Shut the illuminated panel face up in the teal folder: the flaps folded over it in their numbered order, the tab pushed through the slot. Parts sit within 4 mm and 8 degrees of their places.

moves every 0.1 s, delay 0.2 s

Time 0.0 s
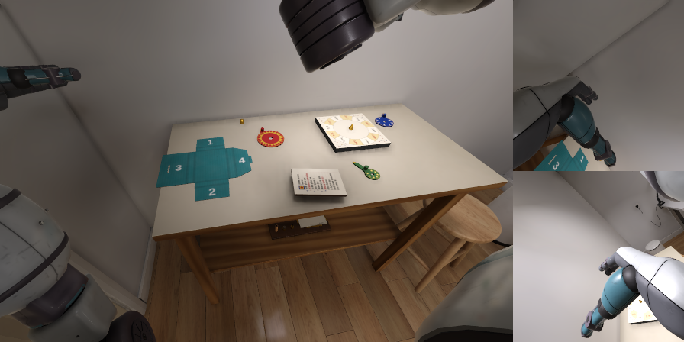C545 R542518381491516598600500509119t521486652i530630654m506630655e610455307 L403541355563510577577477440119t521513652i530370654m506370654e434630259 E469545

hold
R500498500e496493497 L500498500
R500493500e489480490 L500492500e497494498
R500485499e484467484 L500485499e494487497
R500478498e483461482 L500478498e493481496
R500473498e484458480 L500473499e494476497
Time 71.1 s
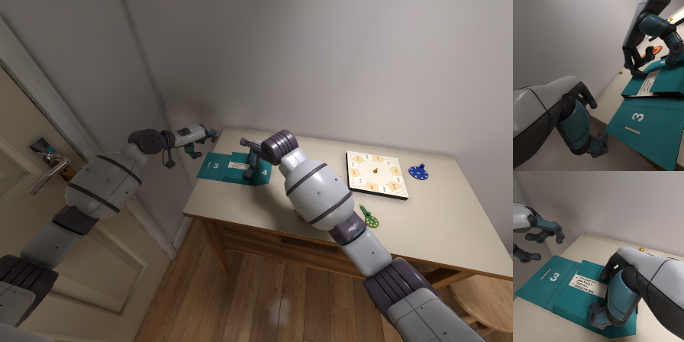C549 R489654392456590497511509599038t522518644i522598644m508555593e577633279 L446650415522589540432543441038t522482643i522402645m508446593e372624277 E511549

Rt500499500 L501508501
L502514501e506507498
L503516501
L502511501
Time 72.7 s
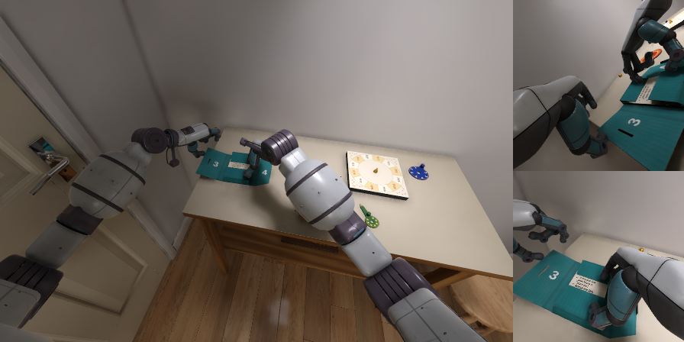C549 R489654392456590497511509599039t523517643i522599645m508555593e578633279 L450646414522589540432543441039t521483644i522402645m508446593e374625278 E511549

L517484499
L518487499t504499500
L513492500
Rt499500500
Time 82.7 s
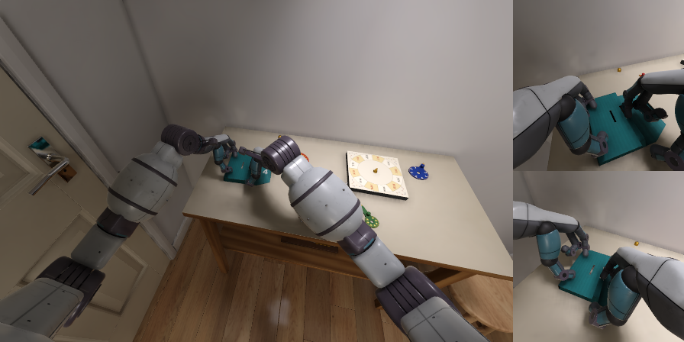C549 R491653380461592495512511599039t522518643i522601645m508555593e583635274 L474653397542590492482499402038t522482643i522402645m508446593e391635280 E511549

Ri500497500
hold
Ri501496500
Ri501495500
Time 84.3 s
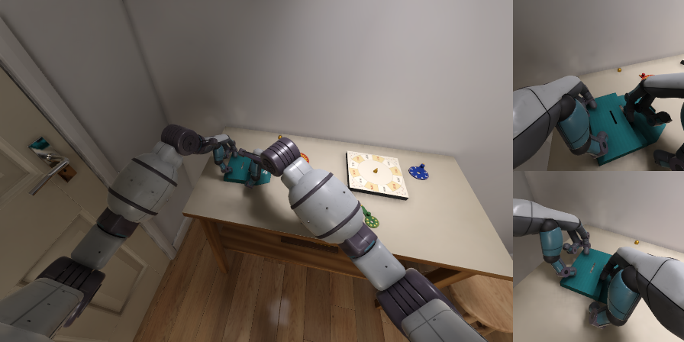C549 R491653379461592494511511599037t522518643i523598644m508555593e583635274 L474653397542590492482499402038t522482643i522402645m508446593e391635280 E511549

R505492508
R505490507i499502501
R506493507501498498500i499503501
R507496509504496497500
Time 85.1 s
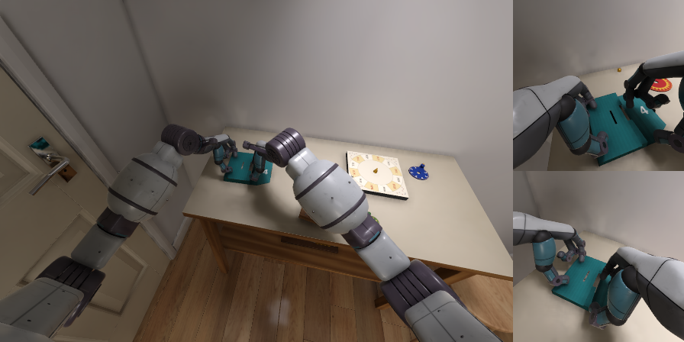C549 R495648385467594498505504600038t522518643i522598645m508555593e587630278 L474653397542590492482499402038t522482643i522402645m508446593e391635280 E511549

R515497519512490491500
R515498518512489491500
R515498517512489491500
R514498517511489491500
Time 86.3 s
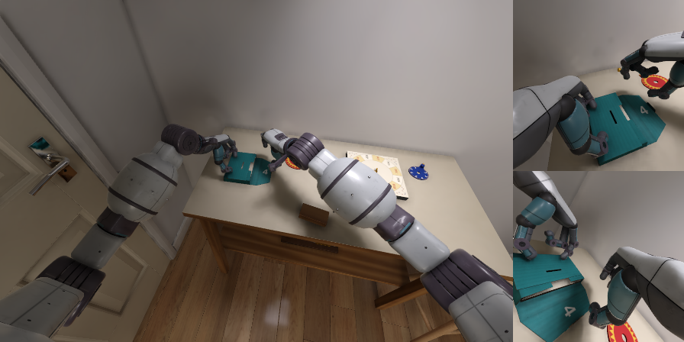C549 R511647404489592537456462581038t522518643i522598645m508555593e606619278 L474653397542590491482499402038t522482643i522402645m508446593e391635280 E511549

R502502504 Lt497502500
R500503502501499500500 Li498497501
hold
hold
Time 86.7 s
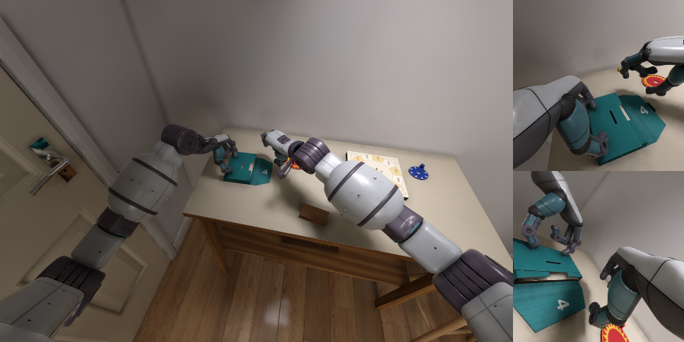C549 R512648406488589544449457574038t522518643i522598645m508555593e608618278 L474653397542590491482499402038t522482643i522402645m508446593e391635280 E511549

R500501501
R500505501 Lt498501501
R499511501
R499516500
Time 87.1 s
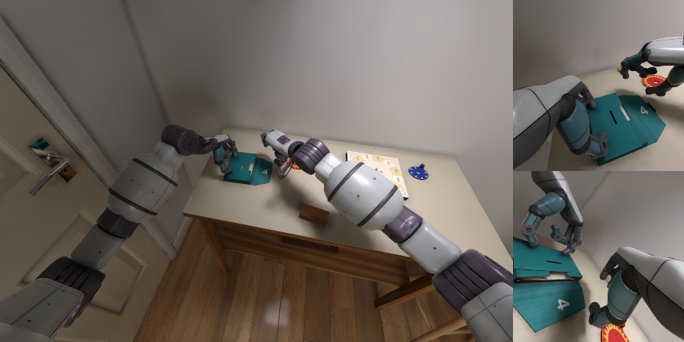C549 R512649406488589544448457574038t522518643i522598645m508555593e608618278 L474653397542590492482500402038t522483643i522402645m508446593e391636280 E511549

R499515501
R498511501e497503499
R496507502e497502501
R495504502e496502501
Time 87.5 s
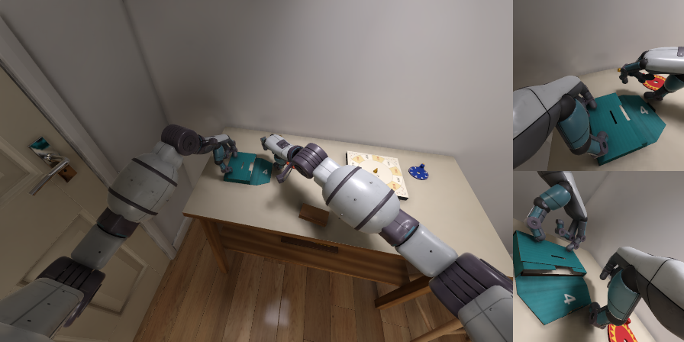C549 R511654405488589544448457574038t522518643i522598645m508555593e607620277 L474653397542590492482499402038t522482643i522402645m508446593e391636280 E511549

R495503502t500499500e496502501
R495500502t501499500e496501502
R496496502e499499502
R497491502e500498503
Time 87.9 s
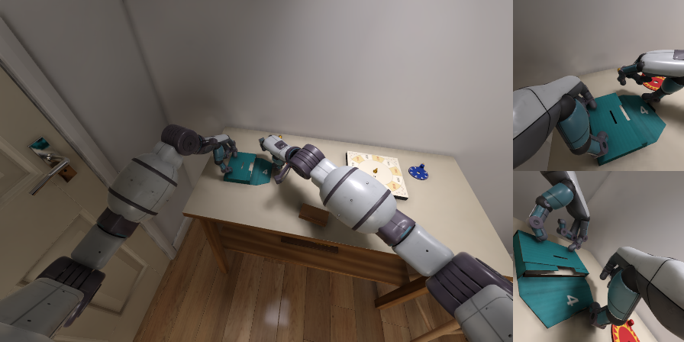C549 R510654406488589544448457574038t522518643i522598645m508555593e606620277 L474653397542590492482499402038t522482643i522402645m508446593e391636280 E511549

R496486502t502500500e500496504
R493485503e498496506
R489484503e496496507
R486487503e493499508
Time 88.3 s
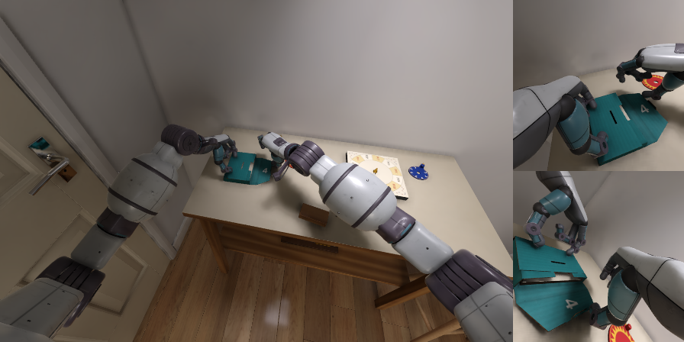C549 R508649406488589544448457574039t521517643i522598645m508555593e605619279 L474653397542590492482499402038t522482643i522402645m508446593e391635280 E511549

R484489504t504502500e490500508
R485494504e490502506
R491497503t505501500e493502503
Re497502500
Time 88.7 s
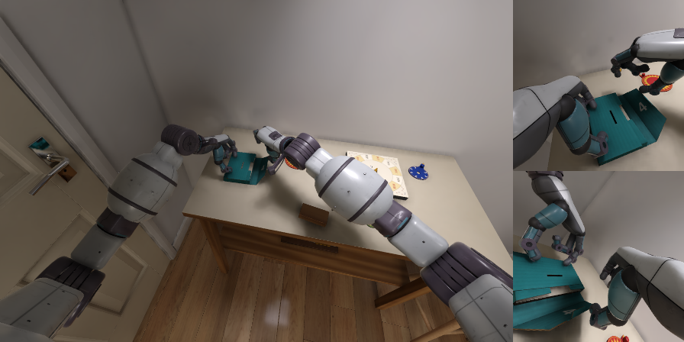C549 R503644407488589544448457574038t522518643i522598645m508555593e603618282 L474653397542590492482499402038t522482643i522402645m508446593e391636280 E511549

hold
hold
R505499498499499503500 Li499497501
R511498493498496506500t501499500
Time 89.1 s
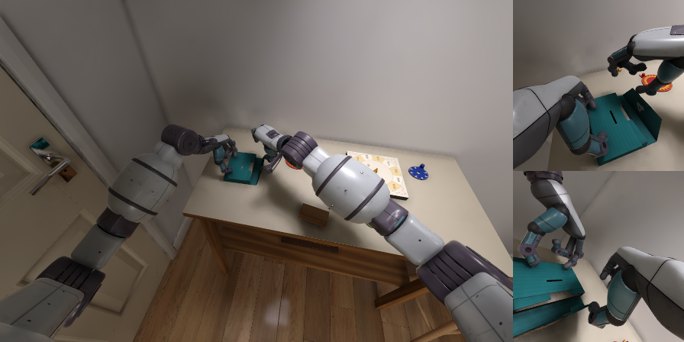C549 R503644407488589544448457574037t524519643i522598645m508555593e602618282 L474653397542590492482499402038t522482643i522402645m508446593e391636280 E511549

R518502489498494509500 Lt497502501
R520510487498492510500t499499500
R518518488497491511500t498500500
R515522490496490511500
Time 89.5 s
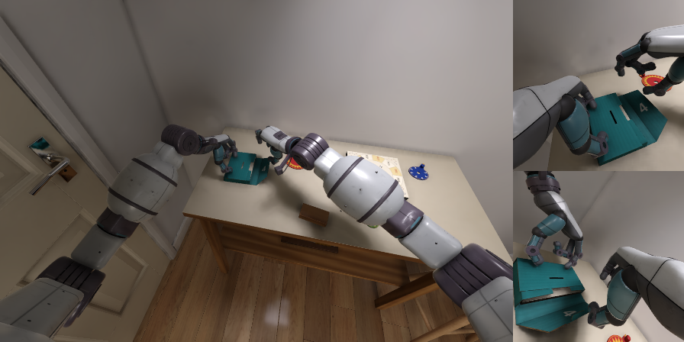C549 R508644402476588540447453571038t524518643i522598645m508555593e612615278 L474653397542590492482499402038t522482643i522402645m508446593e391636280 E511549

R507521492496491510500
R499517495497493509500
R487511498498495506500
R480505500498497504500e494492513
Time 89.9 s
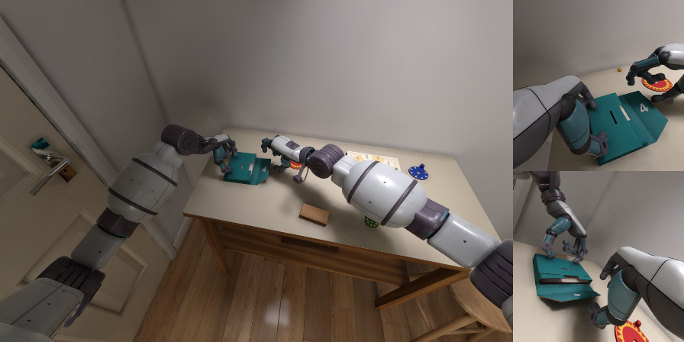C549 R510651398460586533446449567038t523518643i522598645m508555593e621604279 L474653397542590492482499402038t522482643i522402645m508446593e391635280 E511549

R477500501497497504500
R479499501496496505500e494485518
R484493503e495488514
R487489503e495497507
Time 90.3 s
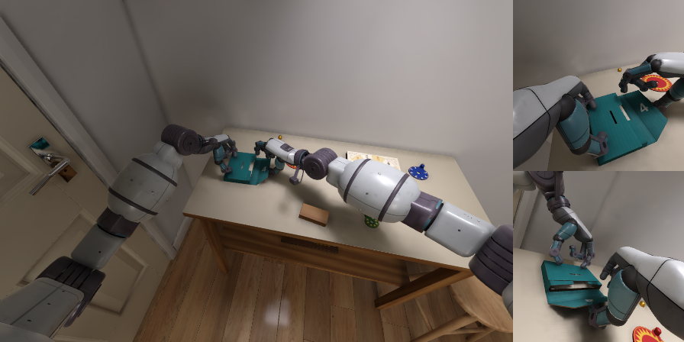C549 R502652397453584528446448566038t522518643i522598645m508555593e619600285 L474653397542590492482499402038t522482643i522402645m508446593e391635280 E511549

R488486502500502501500e493512497
R489488502500506501500e487530488
R491493502500511501500
R495494504501515501500
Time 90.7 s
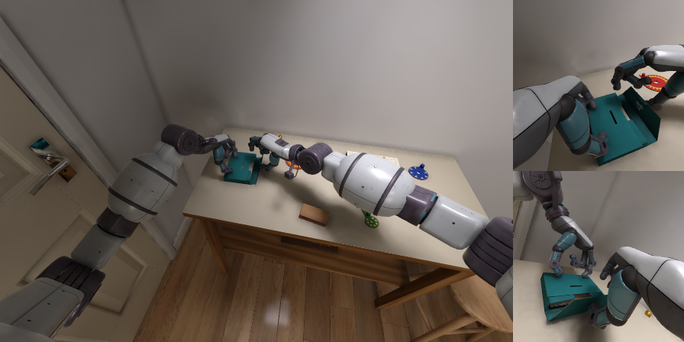C549 R497647398452583528448448567038t522517643i522598645m508555593e616603285 L474653397542590492482499402038t522482643i522402645m508446593e391635280 E511549

R494496504501514501500
R491495505501512500500
R488497506499512500500
R490501505496514501500
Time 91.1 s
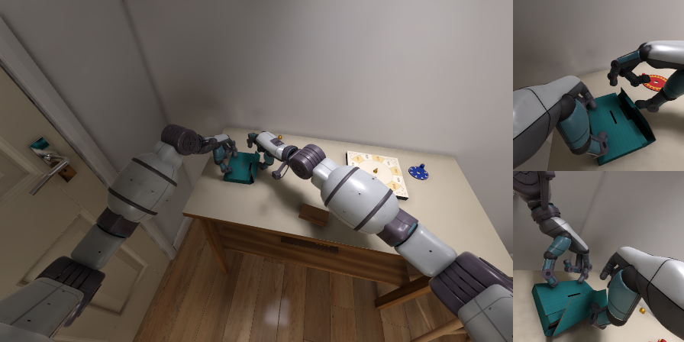C549 R494644399457583536461447575038t522518643i522598645m508555593e604623276 L474653397542590492482499402038t522482643i522402645m508446593e391635280 E511549

R493502505494516501500
R495503505494517501500t501500500
R495504505493517502500
R494506505491516503500e461517495
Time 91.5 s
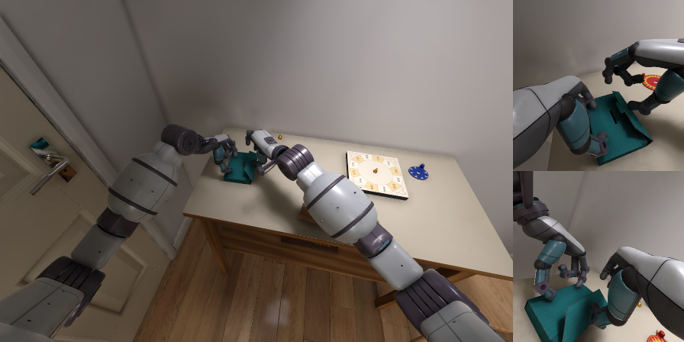C549 R491643401463585538477452585038t522518643i522598645m508555593e588635271 L474653397542590492482499402038t522482643i522402645m508446593e391635280 E511549

R493507506489515504500e464511501 L500509500
R492508507488514505500e467507504 L498509500i499497500
R492510505489511505500e477503507 L496508500
R495507505491509505500t501500500e485499508 L495508501t497503500
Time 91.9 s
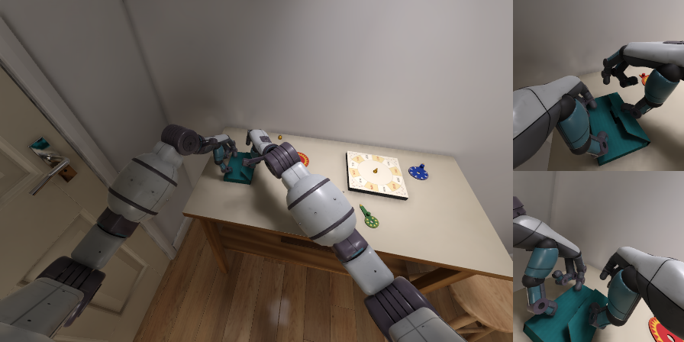C549 R489645403465588533498464593038t522518643i522598645m508555593e574640271 L473653397542590492482499402038t522482643i522402645m508446593e391635280 E511549

R497505503494506503500
hold
R499502501499501500500
hold
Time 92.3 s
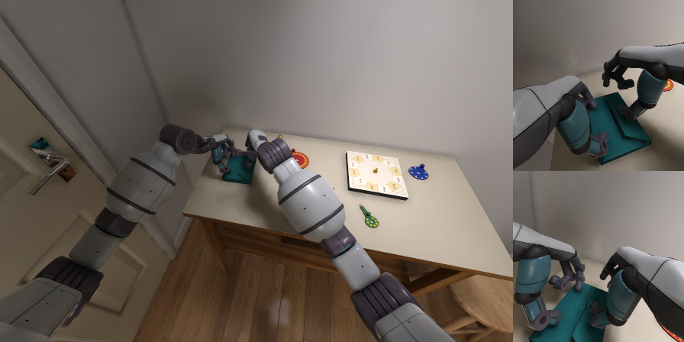C549 R488647403463589528508473596038t523518643i522598645m508555593e570640272 L472653397542590492482499402039t522483643i522402644m508446593e390635280 E511549

hold
R500502501 Li499497501
hold
R500503501
R500504501 Lt497502501
R500505501t499500500
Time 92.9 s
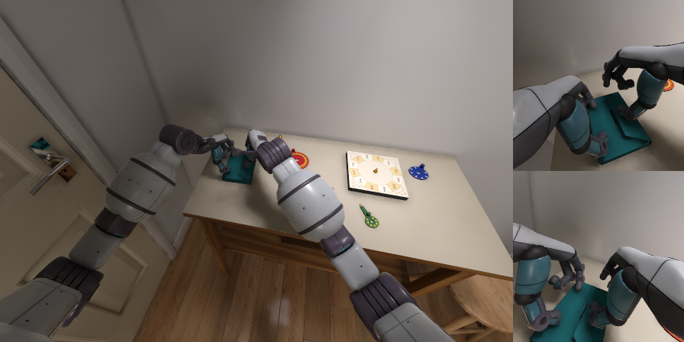C549 R487647403463589528508473596038t523518643i522598645m508555593e570640272 L472653397542590492482499402039t522483643i522402644m508446593e390635280 E511549

R500505501 L500506500
R500504501
R500504501 L501505500i499497501
L502505499t497502500
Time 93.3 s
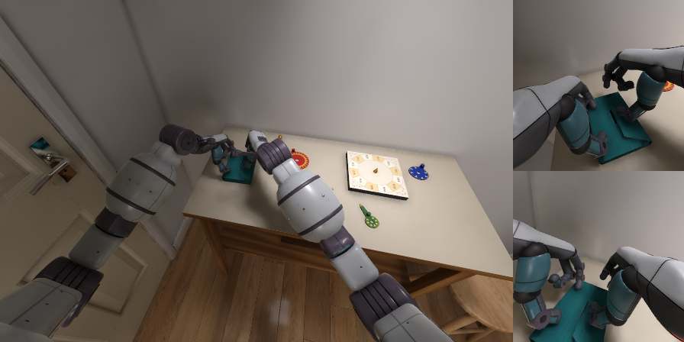C549 R487648403463589528508473596038t523518643i522598645m508555593e570640272 L472653397542590492482499402038t522482643i522401645m508446593e390635280 E511549

R501502501t499499501 L504505499
R502501501 L504505499i499498501
L505506499
R502502500t499499500 L505506499t499502500i499499501
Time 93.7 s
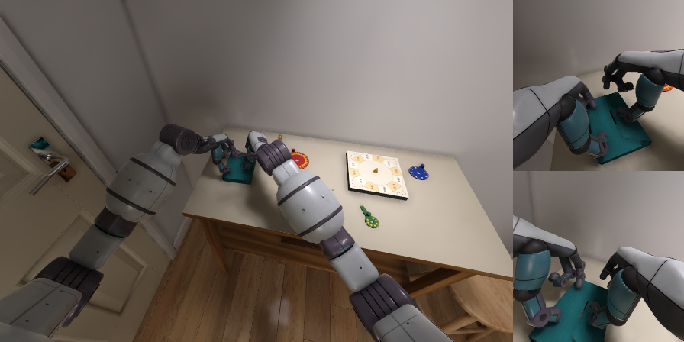C549 R488649403463589528508473596038t523518643i522598645m508555593e570640272 L473653397542590492482499402039t521482643i522401645m508446593e391635280 E511549

R502503500 Lt500502500
R502504501 L504506499t501501501i499500501
R501505501 Lt502501500
R501506501 Lt502500500i499500500
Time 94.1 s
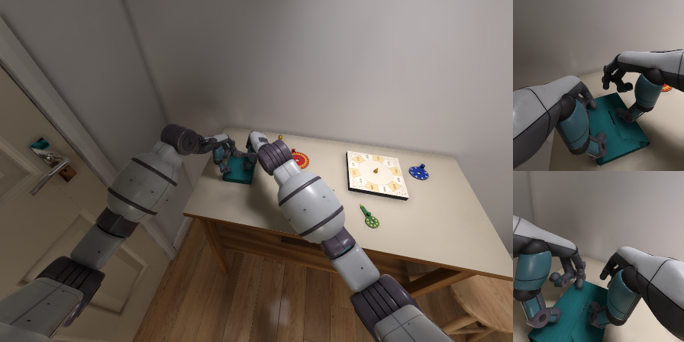C549 R488649403463589528508473596038t523518644i522598645m508555593e570640271 L473653397542590492482499402039t520483643i522400645m508446593e391635280 E511549

R500507501t498498500 Lt502500500
Li499501500
Rt497498500
Rt497497500
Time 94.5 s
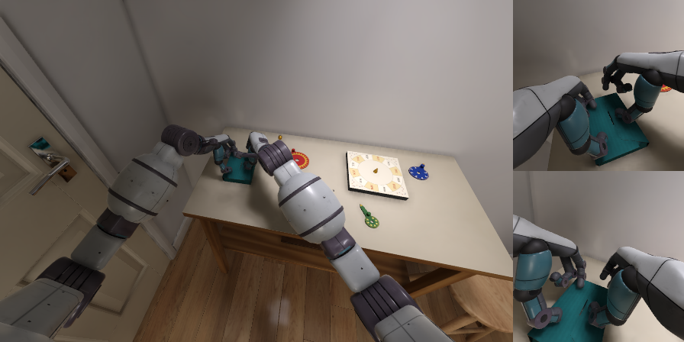C549 R488649403463589528508473596037t523519643i522598645m508555593e570640271 L474653397542590493482500402039t522483643i522400645m508446593e391636280 E511549

Lt501499501
Rt497497501 Li500502500
R501503501 L501504500
R501501501t496497501 L501501500
R501497501 L500497500i500503500
R502492499 L498491500500500500500
R505485495e516493504 L495482498502500500500i500501500
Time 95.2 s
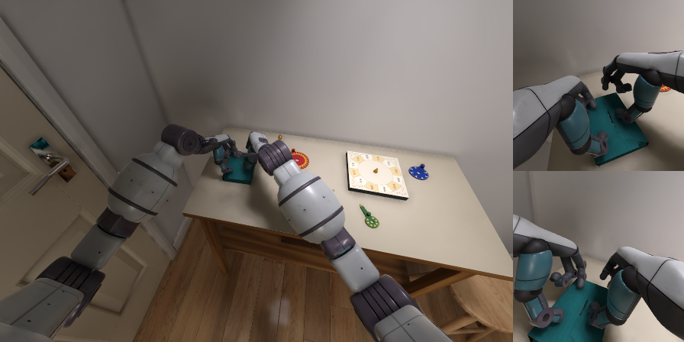C549 R488649403463589528508474596038t522518643i522598645m508555593e570640271 L474653396542590492482499402038t523482644i522402645m508446593e391635279 E511549

R509479490501499500500t501501500e529488506 L491475495505500500500i500499500
R515476484501499499500t503502500e533489501 L487469490508501500500
R518475478501498499500e523499490 L483466488511501500500t499500500
R521473474501498499500 L480463485513501500500
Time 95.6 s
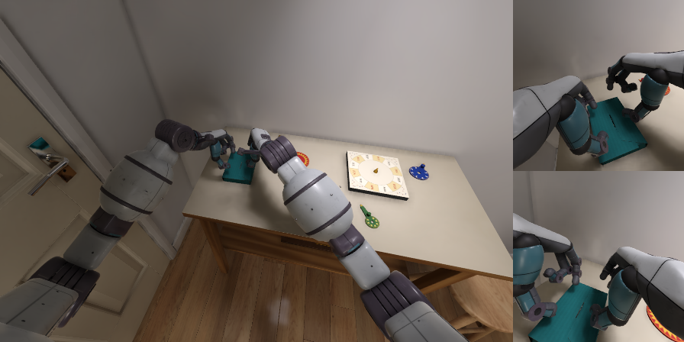C549 R492642399463589529507472596039t521517643i522598645m508555593e579637272 L471643395542591497482505402037t523482644i522402645m508446593e387634278 E511549

R523473472501498499500 L478462484514501500500
R525472471502499499500 L480463484513501499500
R525473471501498499500 L484469487511501499500
R523476473501498499500 L488478490508501500500
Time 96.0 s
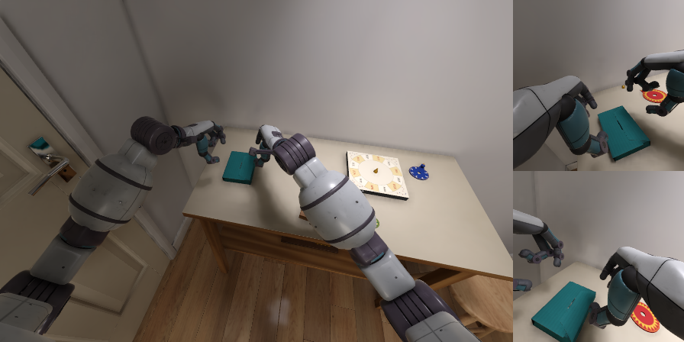C549 R501630389464588530505470595038t522518643i522598645m508555593e588638266 L463628390542590514481524405038t522482644i522402645m508446593e377631269 E511549

R520478478 L492486494505500500500
R514486483500499500500 L496494497502500500500
R510490489500499500500
R506496495 L499500500
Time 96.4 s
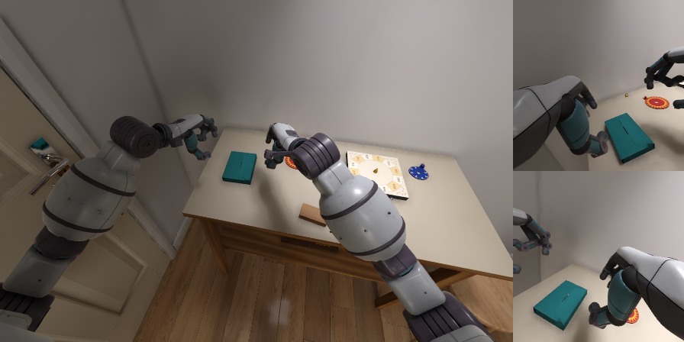C549 R509622379464588531503468595038t522518643i522598645m508555593e597636261 L459621387542588521480532407038t522482644i522402645m508446593e373630265 E511549

R501498498 L500500500500500500500
hold
hold
hold
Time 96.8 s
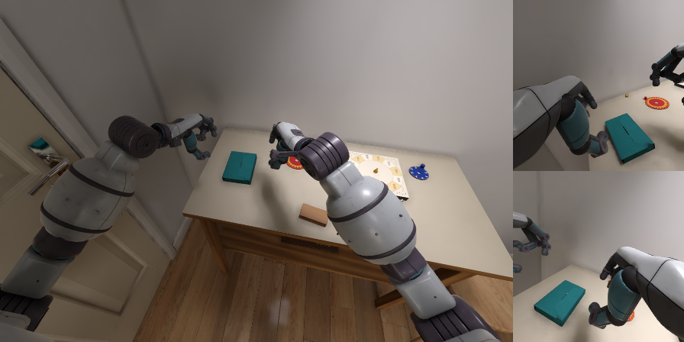C549 R510620377464588531502468595038t522518643i522598645m508555593e598636261 L459621387542588521480532407038t522482644i522402645m508446593e373630264 E511549

L500501500
hold
R501500500
R501499499
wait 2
R500501500
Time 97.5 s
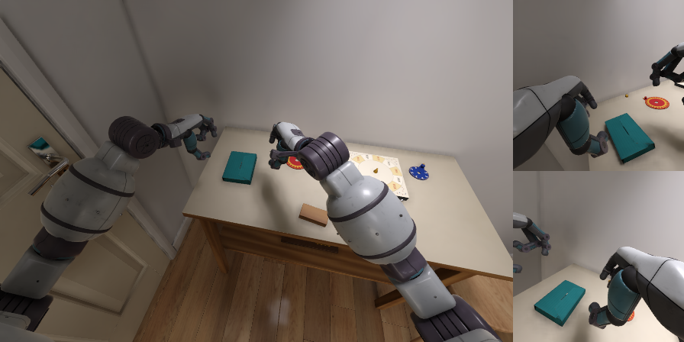C549 R510620377464588531502468595038t522518643i522598645m508555593e599636260 L459621387542588521480532407038t522482644i522402645m508446593e373630264 E511549

hold
hold
hold
hold
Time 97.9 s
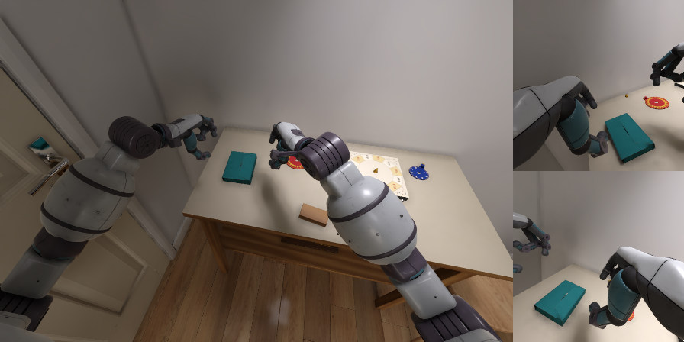C549 R510620377464588531502468595038t522518643i522598645m508555593e599636260 L459621387542588521480532407038t522482644i522402645m508446593e373630264 E511549

hold
hold
hold
hold
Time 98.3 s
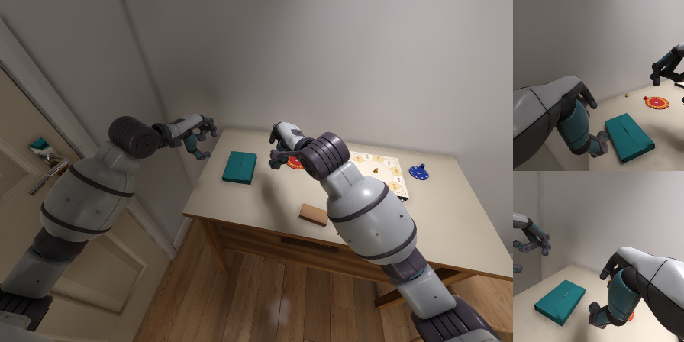C549 R510620377464588531502468595038t522518643i522598645m508555593e598636260 L459621387542588521480532407038t522482644i522402645m508446593e373630264 E511549

done
